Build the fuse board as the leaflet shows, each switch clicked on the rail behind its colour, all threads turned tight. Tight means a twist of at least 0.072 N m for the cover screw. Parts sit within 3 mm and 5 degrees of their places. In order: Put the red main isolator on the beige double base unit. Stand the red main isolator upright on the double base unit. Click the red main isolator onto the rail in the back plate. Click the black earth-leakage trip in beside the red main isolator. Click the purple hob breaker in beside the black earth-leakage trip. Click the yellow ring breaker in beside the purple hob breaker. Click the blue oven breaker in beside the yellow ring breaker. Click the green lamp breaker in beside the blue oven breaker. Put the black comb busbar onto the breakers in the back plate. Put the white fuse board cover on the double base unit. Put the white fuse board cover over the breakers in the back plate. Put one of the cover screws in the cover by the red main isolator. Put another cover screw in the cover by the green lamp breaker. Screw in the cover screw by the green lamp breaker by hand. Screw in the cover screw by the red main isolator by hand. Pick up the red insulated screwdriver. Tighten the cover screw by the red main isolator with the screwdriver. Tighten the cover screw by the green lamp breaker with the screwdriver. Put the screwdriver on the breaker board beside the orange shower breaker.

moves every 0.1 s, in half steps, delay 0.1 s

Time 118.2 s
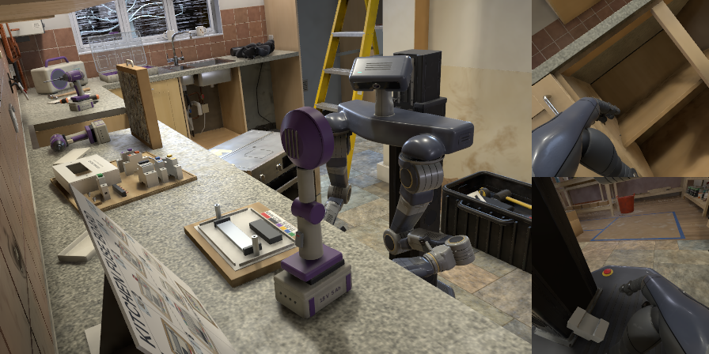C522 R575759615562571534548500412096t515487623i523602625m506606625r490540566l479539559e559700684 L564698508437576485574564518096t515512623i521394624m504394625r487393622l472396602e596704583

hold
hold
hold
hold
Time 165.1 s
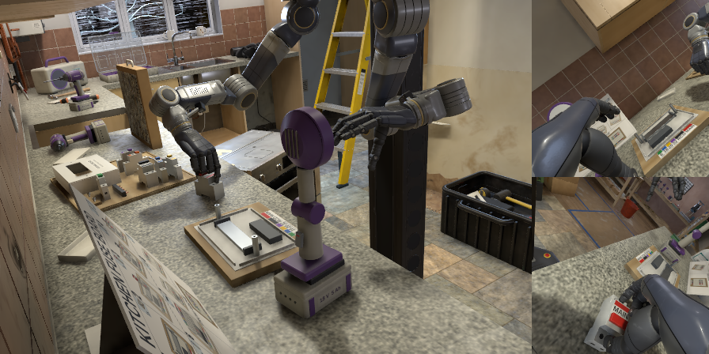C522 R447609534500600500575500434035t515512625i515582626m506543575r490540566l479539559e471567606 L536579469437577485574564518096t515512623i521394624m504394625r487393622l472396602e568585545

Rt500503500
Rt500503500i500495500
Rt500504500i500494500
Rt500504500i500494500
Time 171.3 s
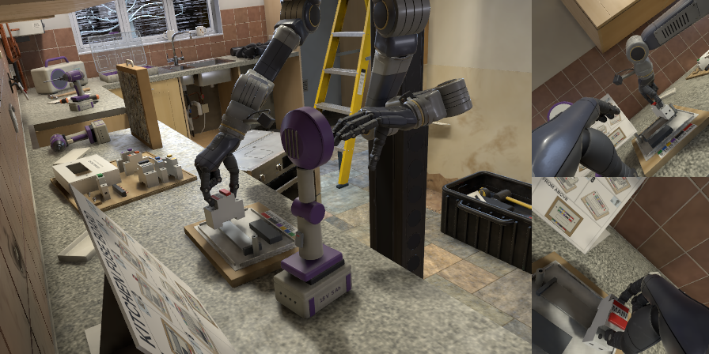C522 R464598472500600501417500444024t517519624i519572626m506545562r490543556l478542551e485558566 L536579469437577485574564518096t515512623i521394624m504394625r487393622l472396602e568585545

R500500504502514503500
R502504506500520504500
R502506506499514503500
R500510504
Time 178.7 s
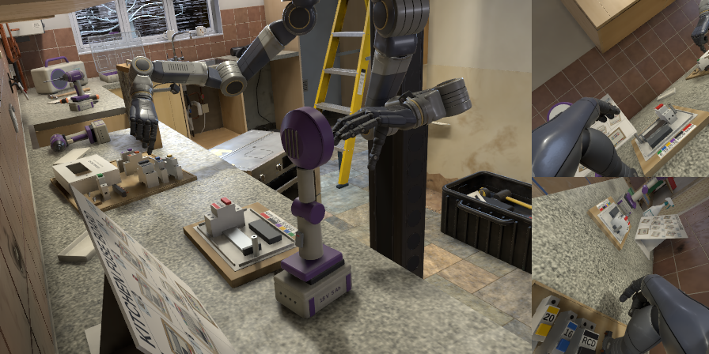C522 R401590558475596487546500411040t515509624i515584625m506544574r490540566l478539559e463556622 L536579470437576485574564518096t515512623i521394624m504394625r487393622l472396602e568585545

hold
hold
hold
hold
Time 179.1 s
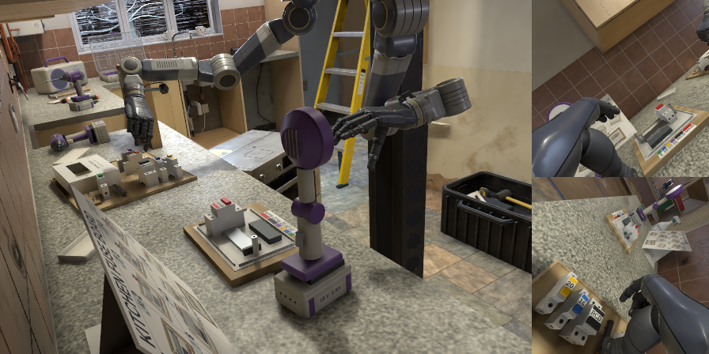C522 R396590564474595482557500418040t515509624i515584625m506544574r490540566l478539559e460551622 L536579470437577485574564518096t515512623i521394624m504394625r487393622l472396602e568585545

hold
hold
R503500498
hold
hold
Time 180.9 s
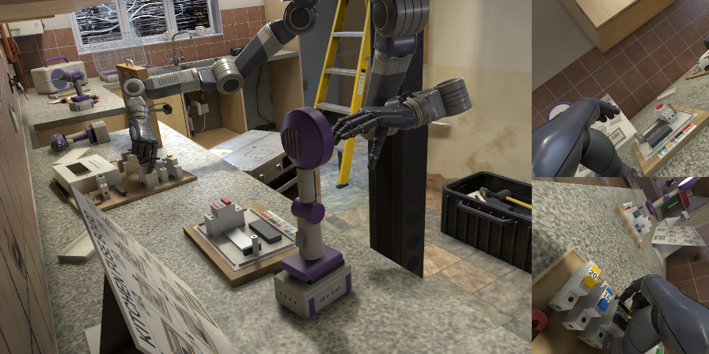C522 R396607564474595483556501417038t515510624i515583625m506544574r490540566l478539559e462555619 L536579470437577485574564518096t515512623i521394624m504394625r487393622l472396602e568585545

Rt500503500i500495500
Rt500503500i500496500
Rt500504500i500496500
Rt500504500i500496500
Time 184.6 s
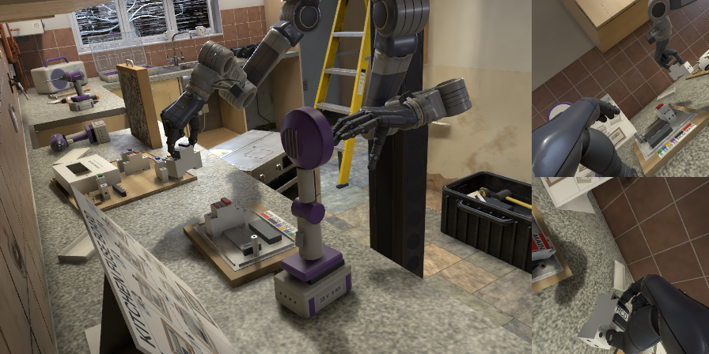C522 R438580509477595520435501424024t515520624i516573625m506545562r490543556l478541551e471563590 L536579469437577485574564518096t515512623i521394624m504394625r487393622l472396602e568585545

R554498429500550500500e529452398
R535496458498530501500
R514496489
R500498504500500500500
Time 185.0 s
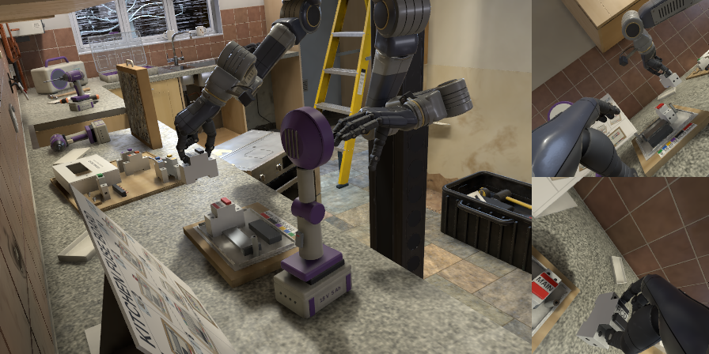C522 R449580495485595527413500450024t517520624i516573625m506545562r490543556l478542550e477554570 L537579469437577485574564518096t515512623i521394624m504394625r487393622l472396602e568585545

hold
hold
hold
hold
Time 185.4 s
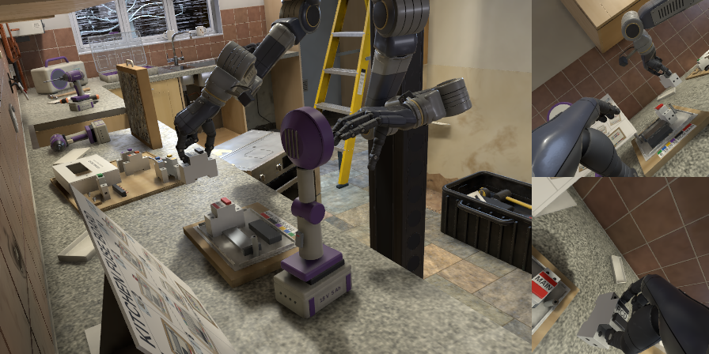C522 R449580495485595527413501450024t517520624i516573625m506545562r490543556l478542550e477554570 L536579469437577485574564518096t515512623i521394624m504394625r487393622l472396602e568585545

B500504500
B500514500
B499527500
B498539499
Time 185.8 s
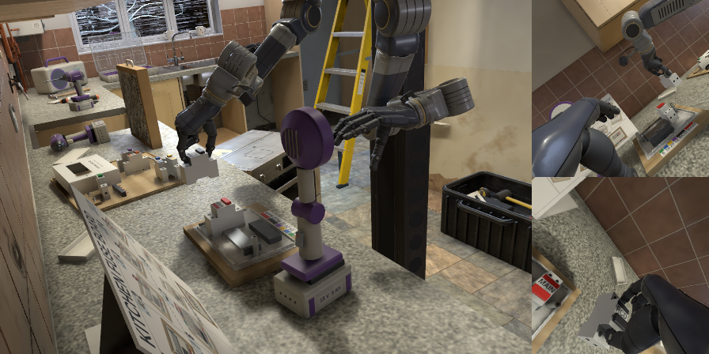C522 R450580493485595527413501450024t517520624i516573625m506545562r490543556l478542550e478554567 L538578467438577484575564518096t515512623i521394624m504394625r487393622l472396602e569585543

B498547499
B498551500
B498549500
B499543499
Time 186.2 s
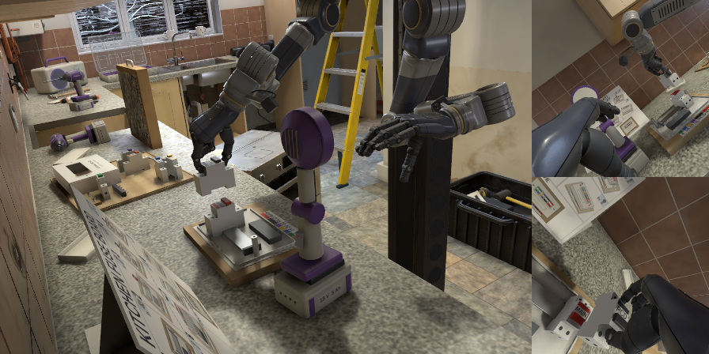C522 R461580476485595527413501450024t517520624i516573625m506545562r490543556l478542550e489554551 L548579450437576485574564518096t515512623i521394624m504394625r487393622l472396602e580585526

B499532499
B499519500
hold
hold
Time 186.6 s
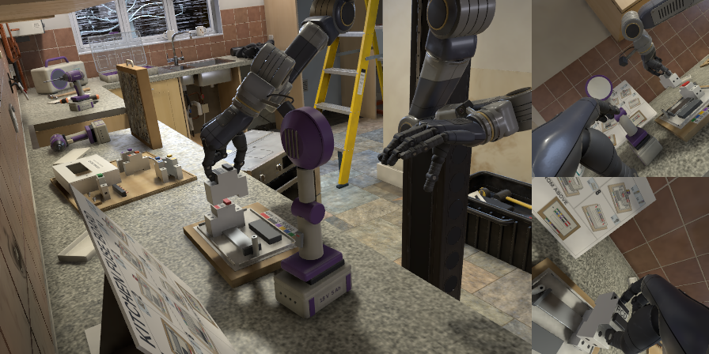C522 R469580463485595527413501450024t517520624i516573625m506545562r490543556l478542550e496554539 L556579437437576485574564518096t515512623i521394624m504394625r487393622l472396602e587585514

hold
hold
hold
hold
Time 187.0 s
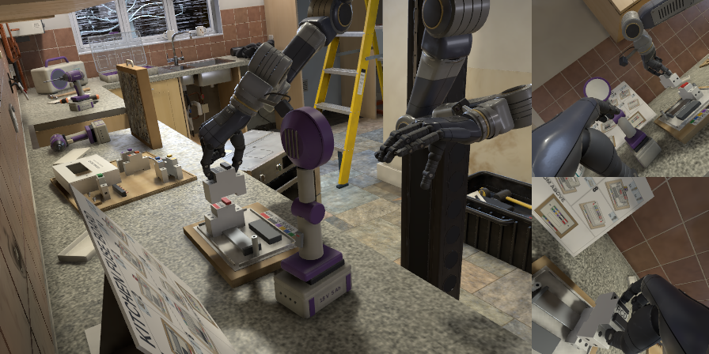C522 R468580464485595527413501450024t517520624i516573625m506545562r490543556l478542550e496554539 L555579438437577485575564518096t515512623i521394624m504394625r487393622l472396602e587585514

hold
hold
hold
R500506504
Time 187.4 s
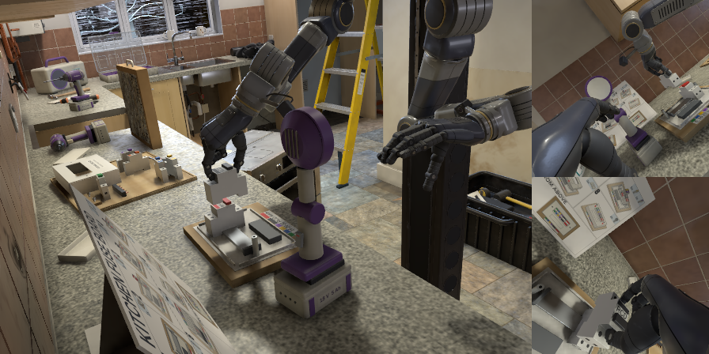C522 R468580463485595527413501450024t517520624i516573625m506545562r490543556l478542550e496554538 L556579437437576485574564518096t515512623i521394624m504394625r487393622l472396602e587585513

R502518503500498500500
R502530503
R502538503
R500546504
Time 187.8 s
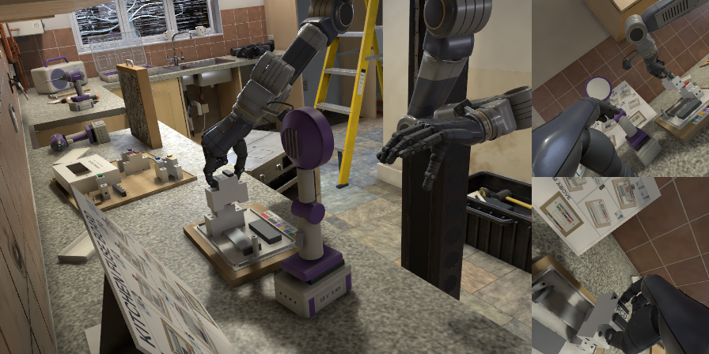C522 R468585464485595527414501449024t517520624i516573625m506545562r490543556l478542550e497556539 L555579438437577485574564518096t515512623i521394624m504394625r487393622l472396602e587585513

R499548506
R500548507
R500540507
R500522504
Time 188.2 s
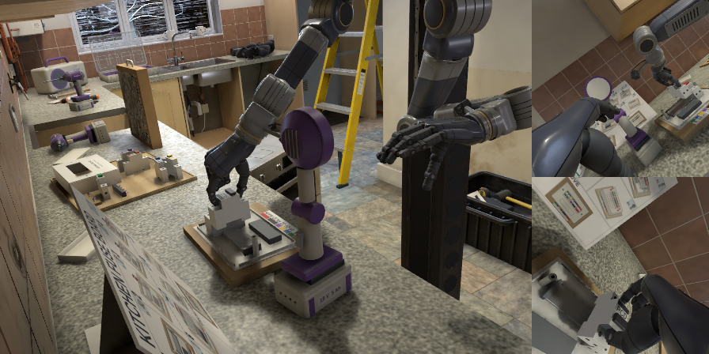C522 R468596465485595527414501449024t517520624i516573625m506545562r490543556l478542550e499560542 L555579438437577485574564518096t515512623i521394624m504394625r487393622l472396602e587585513

hold
hold
hold
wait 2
R500496504
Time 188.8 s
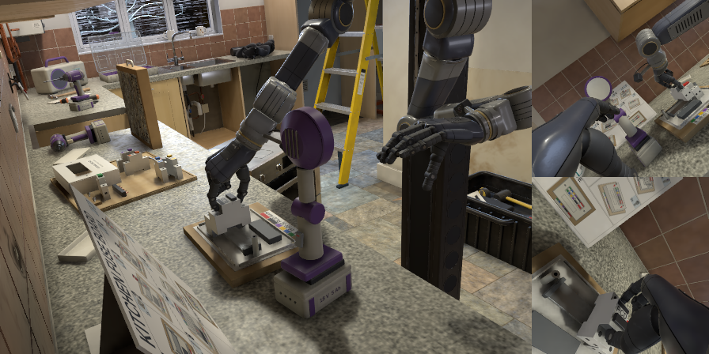C522 R468598465485595527414501449024t517520624i516573625m506545562r490543556l478542550e499561542 L555579438437577485574564518096t515512623i521394624m504394625r487393622l472396602e587585513

hold
hold
hold
R499500503503502501500
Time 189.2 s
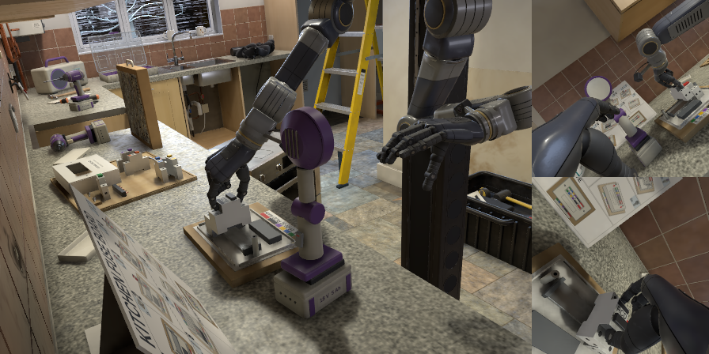C522 R468598465485595527414501449024t517520624i516573625m506545562r490543556l478542550e499562543 L555579438437577485574564518096t515512623i521394624m504394625r487393622l472396602e587585513

R499504503504502502500
R501508502504502502500
R500512504
R500510504t501531491
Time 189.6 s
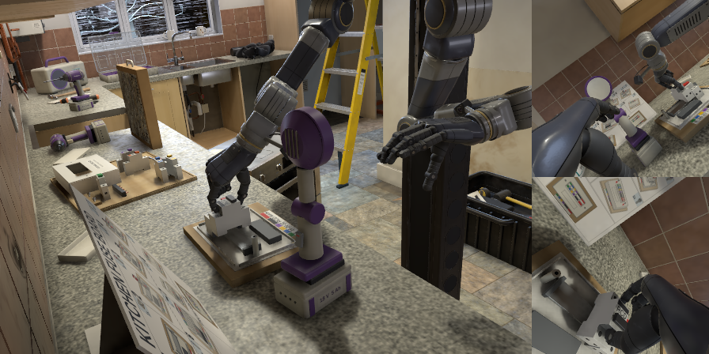C522 R468600465484594530413501450024t517520624i516573625m506545562r490543556l478542550e500561541 L555579438437576485574564518096t515512623i521394624m504394625r487393622l472396602e587585513

R499510506
R499510506
R499510506
R500510507
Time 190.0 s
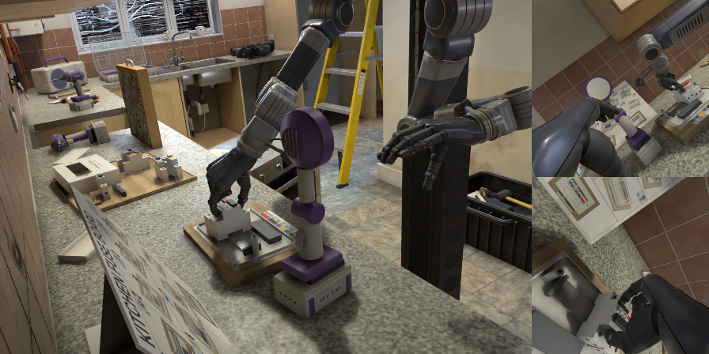C522 R468602465484594529413501450024t517520624i516573625m506545562r490543556l478542550e500562542 L555579438437576485574564518096t515512623i521394624m504394625r487393622l472396602e587585513

R499512506
R499514506
R499518506
R497520507
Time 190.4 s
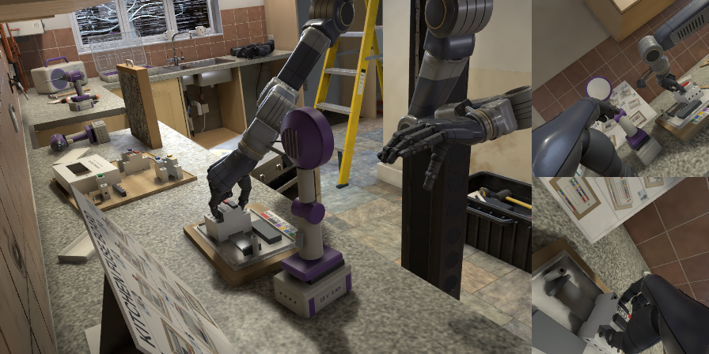C522 R468603464484594529413501450024t516520624i516573625m506545562r490543556l478542550e501562541 L556579438437576485574564518096t515512623i521394624m504394625r487393622l472396602e587585513

R497524507
R497526507
R498526508
R498500501500500500500
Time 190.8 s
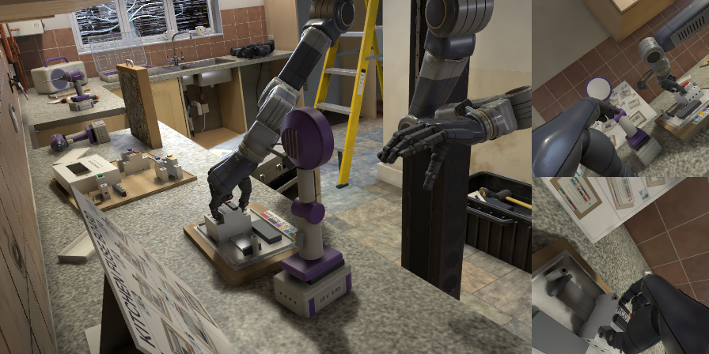C522 R468604464484594529413500450024t515519624i515572625m506545562r490543556l478542550e501562541 L556579438437576485574565518096t515512623i521394624m504394625r487393622l472396602e587585513

hold
R498500501
hold
hold
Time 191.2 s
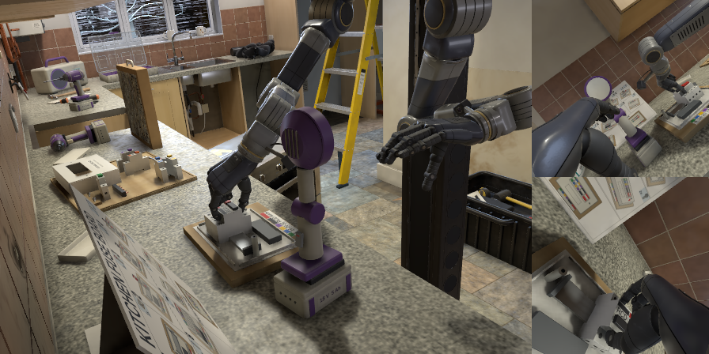C522 R468604464484594529413501451024t515519625i516572625m506545562r490543556l478542550e501562541 L555579438437577485574564518096t515512623i521394624m504394625r487393622l472396602e587585513

hold
R499498503
R499496503
R499494503
R499492503
R500492500
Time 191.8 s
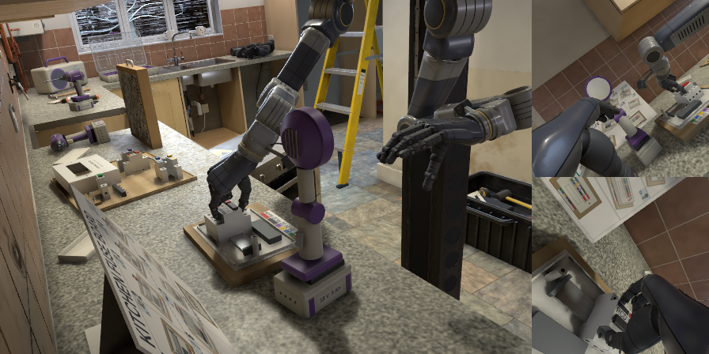C522 R468604464484594529413501451024t516519625i516572625m506545562r490543556l478542550e501562541 L555579438437577485574564518096t515512623i521394624m504394625r487393622l472396602e587585513

R500492500
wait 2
R501496502t500517497i501485497
R501500502t500501500i500500501
R501496502t500499500i500501500
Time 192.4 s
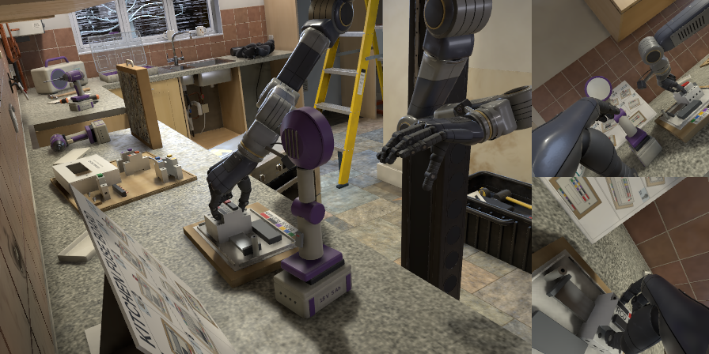C522 R468604464484594529413500450025t516518625i516572625m506545562r490543556l478542550e501562541 L555579438437577485574564518096t515512623i521394624m504394625r487393622l472396602e587585513

R499488503t500498500i500503500
R499462503t500497499i500503499
R503436508t500493499i500508500m500499503r500499502l500499501
R508432531498496497500t499492500i499509500m500499507r501496504l501497503
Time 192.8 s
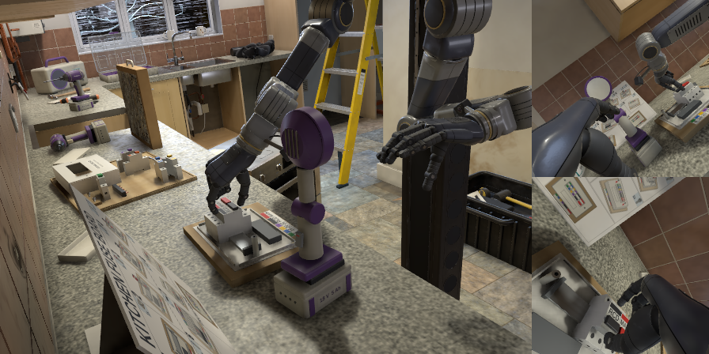C522 R467598464484594529413500450031t516515624i516576625m506545563r490543556l478542550e500561541 L555579438437577485574564518096t515512623i521394624m504394625r487393622l472396602e587585513

R514440558495492496500t499495500m500498507r500499505l501499504
R519458585492490495500m500500506r500499503l501499506
R519476604491488494500t500501500m500500505r500501505e496548593
R503486608489486490500t500501500l500499504
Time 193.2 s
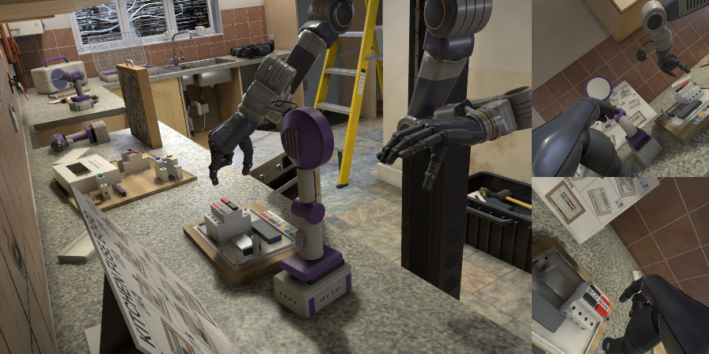C522 R471587478485596523417500445040t515508624i515584625m506543571r490541561l479540556e498566551 L555579438437576485574564518096t515512623i521394624m504394625r487393622l472396602e587585513

R481490600488484489500
R446500571489482490500r500500502
R412508538490484492500m500500501l501500501
R395510518492486491500r500499501
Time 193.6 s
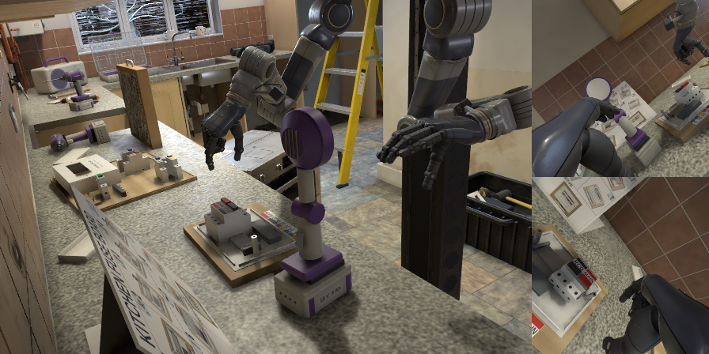C522 R465585495488598513423500436039t515509624i515584625m506543573r490541564l478539559e500575571 L555579438437576485574564518096t515512623i521394624m504394625r487393622l472396602e587585513

R392510510492486491500r500499501
R393510507490486492500e465470513
R394510509490488492500e461464506
R394510509490488492500e458460498
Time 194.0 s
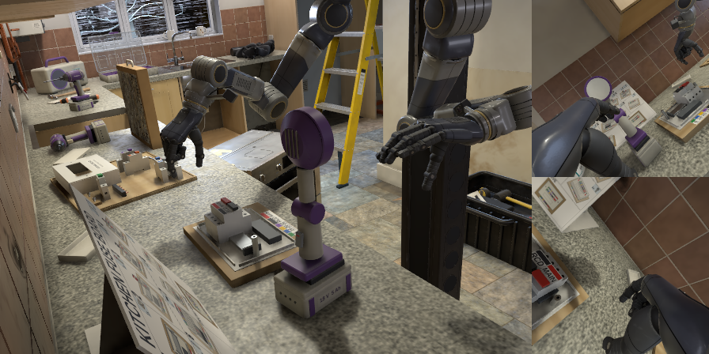C522 R442588497495600506431501428039t515509624i515584625m506543574r490540566l479539560e494570576 L555579438437577485574564518096t515512623i521394624m504394625r487393622l472396602e587585513

R403510508490488492500
R441504505492492495500
R481500500497498499500
hold
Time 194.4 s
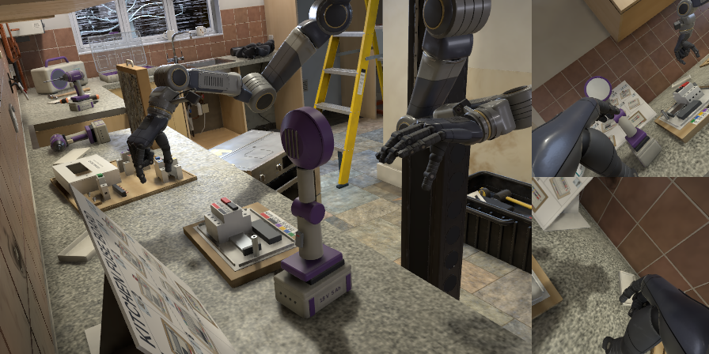C522 R422590499500600500437500422039t515509624i515584625m506543574r490540566l479539560e487562575 L555579438437577485574564518096t515512623i521394624m504394625r487393622l472396602e587585513

hold
hold
hold
R502502499
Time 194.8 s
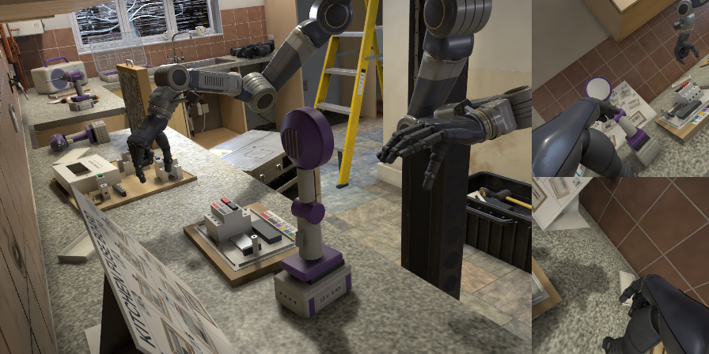C522 R422590499500600500437500423039t515509624i515584625m506543574r490540566l479539560e487562575 L555579438437576485574564518096t515512623i521394624m504394625r487393622l472396602e587585513

R503502498
hold
hold
hold
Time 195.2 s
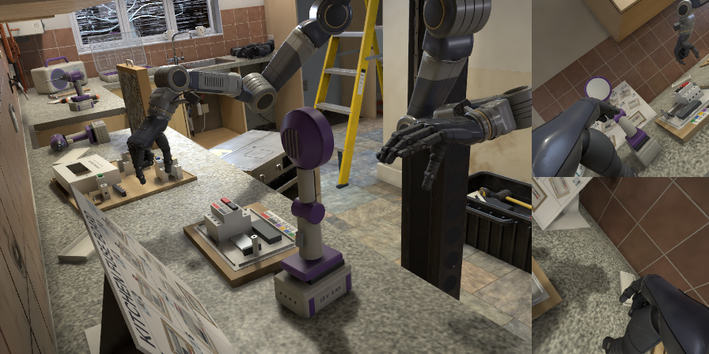C522 R422590498500600500437500423039t515509624i515584625m506543574r490540566l479539560e487562575 L555579438437577485574564518096t515512623i521394624m504394625r487393622l472396602e587585513

hold
B502494497
B504484492
B507473487
R493502512 B510463482
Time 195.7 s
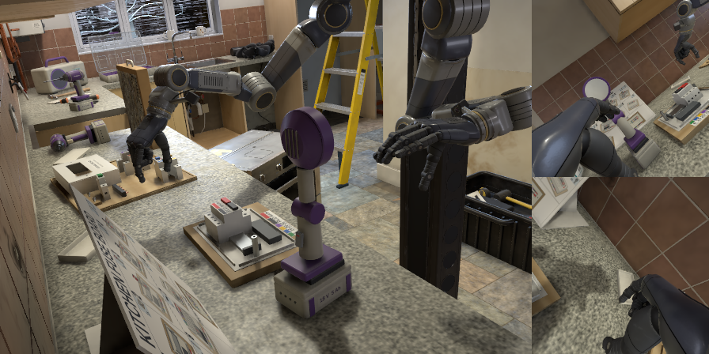C522 R421590500500600500436500423039t515509624i515584625m506543574r490540566l479539560e485562578 L554579439437576486574565517096t515512623i521394624m504394625r487393622l472396602e585585516

B513454477
B514447474
B515442471
B516439470
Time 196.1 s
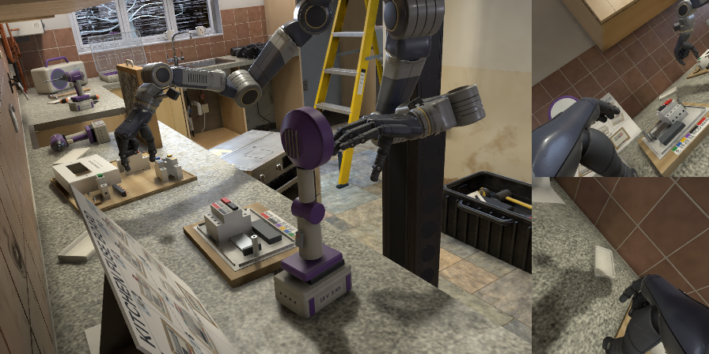C522 R405591524500600500432500427039t515509624i515584625m506543574r490540566l479539560e473562600 L534579455436577489575564513096t515512623i521394624m504394625r487393622l472396602e569585531

B516439470
B516441471
B515444472
B513450475
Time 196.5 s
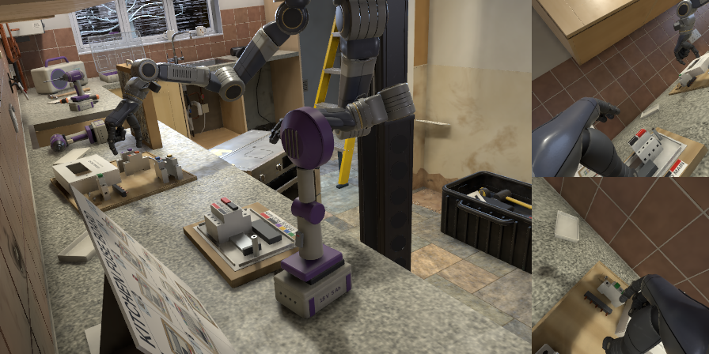C522 R383591566500600500425500434039t515509624i515584625m506543574r490540566l479539560e460562630 L504579484436577496576564505096t515512623i521394624m504394625r487393622l472396602e549585553

B511457479
B509466483
B507477488
B504488494
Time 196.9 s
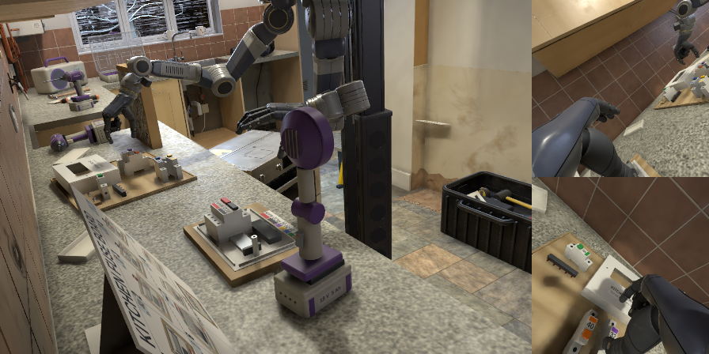C522 R372591593500600499421500439039t515509624i515584625m506543574r490540566l479539560e453563654 L488578504436577500577564500096t515512623i521394624m504394625r487393622l472396602e536585570

hold
hold
hold
hold
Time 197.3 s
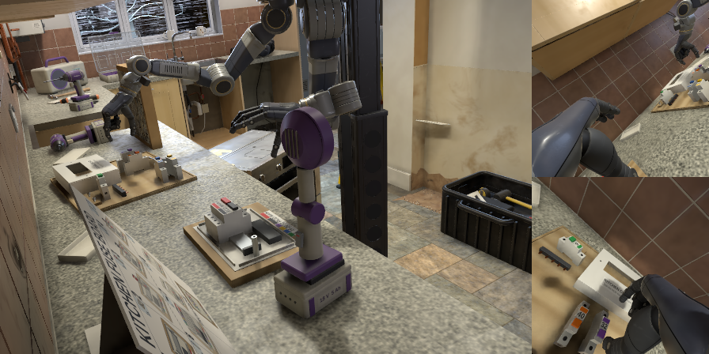C522 R370590599500600500420500440039t515509624i515584625m506543574r490540566l479539560e451562657 L484579507436577501577564499096t515512623i521394624m504394625r487393622l472396602e534585573

hold
hold
hold
hold
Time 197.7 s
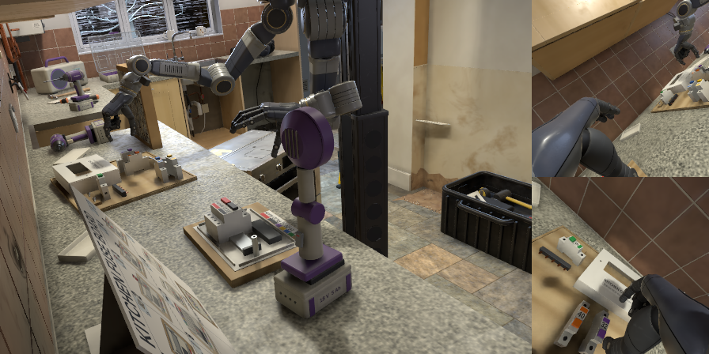C522 R370590599500600500420500441039t515509624i515584625m506543574r490540566l479539560e451562657 L484579508436577501577564499096t515512623i521394624m504394625r487393622l472396602e534585573

hold
R507510507
R508524516
R507538515
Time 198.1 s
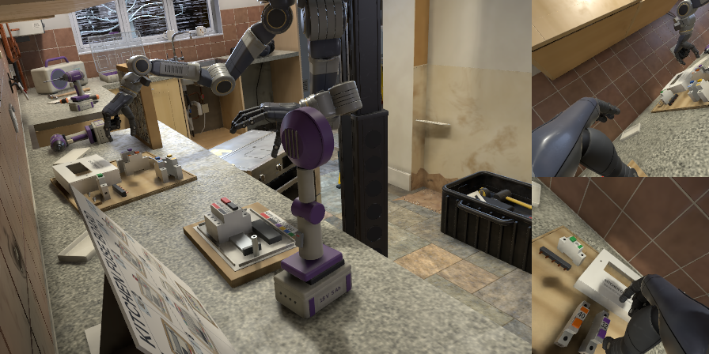C522 R370591600500600500420500440039t515509624i515584625m506543574r490540566l479539560e452563657 L484579508436576501576564499096t515512623i521394624m504394625r487393622l472396602e534585573

R504550507
R503550501
R502542499
R502530499
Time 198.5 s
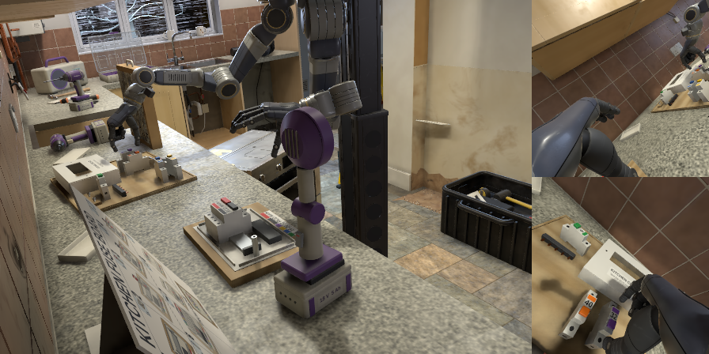C522 R371601601500600500420500440039t515509624i515584625m506543574r490540566l479539560e455567658 L484579508436577501577564499096t515512623i521394624m504394625r487393622l472396602e534585573

R503518501
R503508501
hold
hold
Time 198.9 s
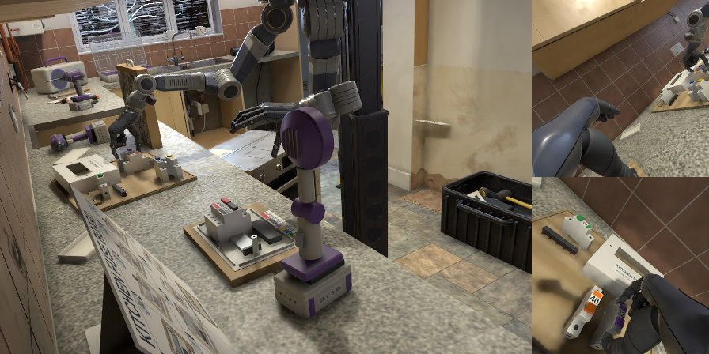C522 R371606601500600500420500440039t515509624i515584625m506543574r490540566l479539560e457568657 L484579508436577501577564499096t515512623i521394624m504394625r487393622l472396602e534585573

Rt500504500i500496500
Rt500505500i500495500
Ri500495500
Rt500504500i500495500
Rt500504500i500495500
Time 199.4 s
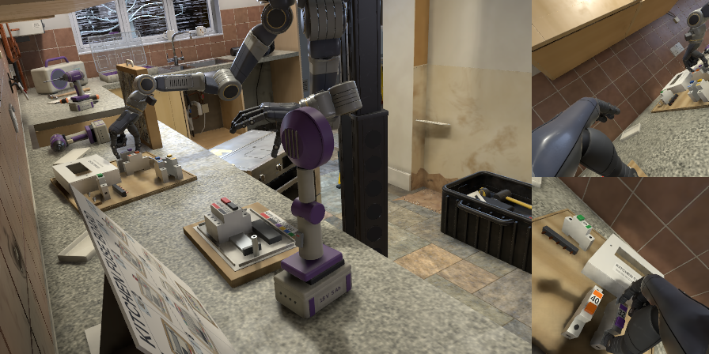C522 R371606601500600500420500441033t515513624i515579625m506543574r490540566l479539560e457568657 L484579508436577501577564499096t515512623i521394624m504394625r487393622l472396602e534585573

Ri500495500
Rt500504500i500495500
Rt500504500i500498500
Rt500504499i500495499
Rt501516497i502483496m500500498r500500498l500500498
